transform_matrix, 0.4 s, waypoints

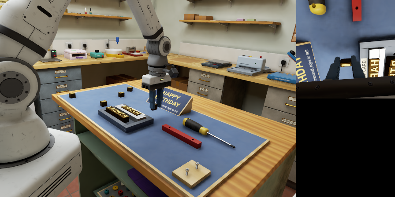R 476 -223 68, 0 -1 -100, -86 50 -1, 25. Base. Camera -251 -420 360, 90 28 -33, 32 -95 5
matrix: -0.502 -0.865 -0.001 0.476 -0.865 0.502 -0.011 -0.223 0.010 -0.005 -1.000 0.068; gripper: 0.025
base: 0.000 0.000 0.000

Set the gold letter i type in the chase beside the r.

matrix: -0.502 -0.865 -0.002 0.394 -0.865 0.502 -0.006 -0.176 0.006 -0.001 -1.000 0.089; gripper: 0.019
